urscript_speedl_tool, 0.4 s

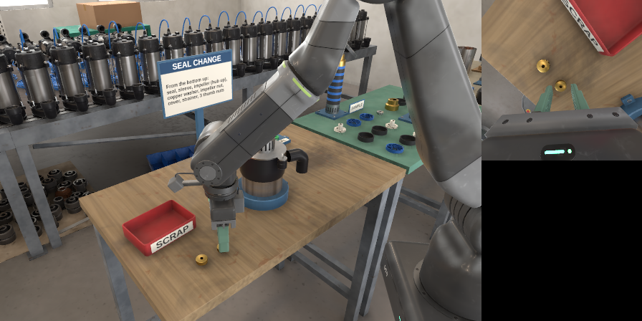R -42 502 558, 0 100 0, -13 0 99, 36. Camera 534, 0 49 87, 100 1 0

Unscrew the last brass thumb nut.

speedl(in_tool([-0.018, 0.079, -0.143, 0.00, 0.00, 1.90]), a=5)
rq_move(171)
